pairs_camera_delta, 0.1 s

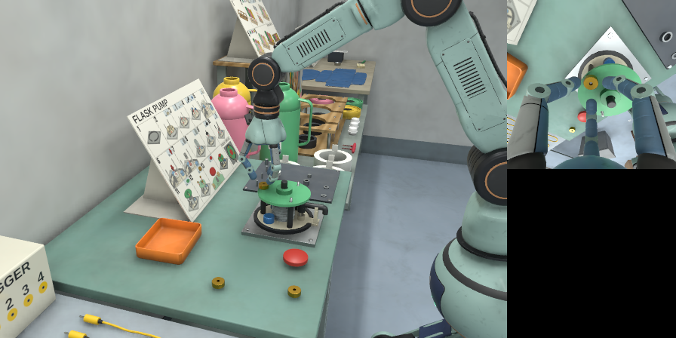R 27 14 1050, -2 91 41, 100 4 -4, 37, tips 0 -27 147, 23 13 147, -22 13 146. Base. Camera 568, 1 -91 -41

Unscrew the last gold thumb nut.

position x=+0 y=+0 z=+0 rotation rx=+0.2 ry=+0.4 rz=+0.3 grip=+1 thumb thumb_x=+0 thumb_y=+0 thumb_z=+0 index index_x=+0 index_y=+0 index_z=-1 middle middle_x=+0 middle_y=+1 middle_z=+0 | base forward=+0 left=+0 turn_left=+0.0
